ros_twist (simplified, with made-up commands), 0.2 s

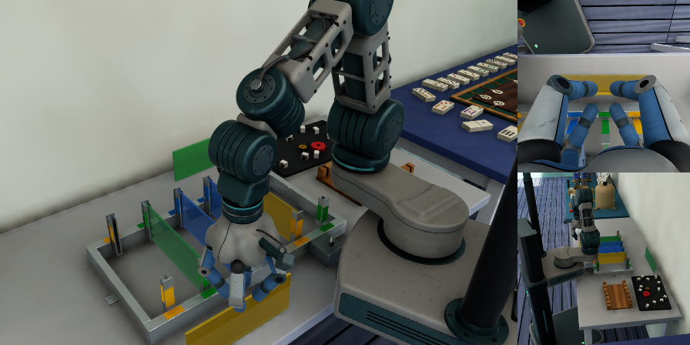R 281 275 117, 0 0 -100, 92 39 0, 32, tips 0 -25 157, 25 0 158, 0 26 158, -26 0 157. Base. Camera 0 741 692, 40 -74 -54, -87 -49 2

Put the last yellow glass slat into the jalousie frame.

twist: {linear: {x: 0.007, y: -0.001, z: -0.041}, angular: {x: 0.00, y: 0.00, z: 0.00}}
gripper: {position: 0.030}
thumb: {thumb_x: 0.000, thumb_y: 0.016, thumb_z: -0.001}
index: {index_x: -0.015, index_y: 0.000, index_z: 0.000}
middle: {middle_x: 0.000, middle_y: -0.012, middle_z: 0.000}
ring: {ring_x: 0.015, ring_y: 0.000, ring_z: -0.001}
cmd_vel: {linear: {x: 0.000, y: 0.000}, angular: {z: 0.00}}
